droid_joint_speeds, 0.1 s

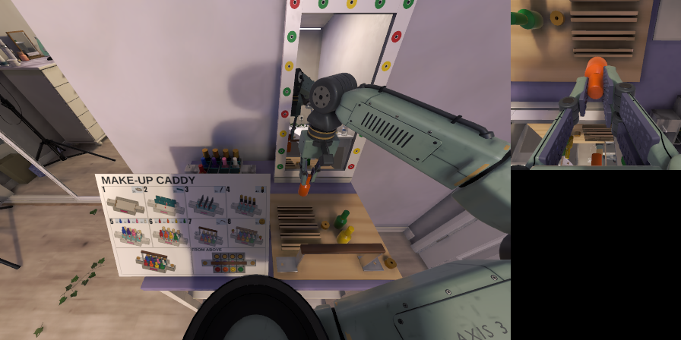R joints 85 111 -73 115 116 -96 34, 599 -158 179, 0 -1 -100, 0 100 -1, 16. Torso joints 601. Base. Camera 238 0 555, 72 0 -70, 1 -100 0

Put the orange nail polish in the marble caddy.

[-0.63, -0.11, -0.01, -0.05, -0.10, -0.07, 0.57, 0.91, 0.000, 0.000, 0.000, 0.00]
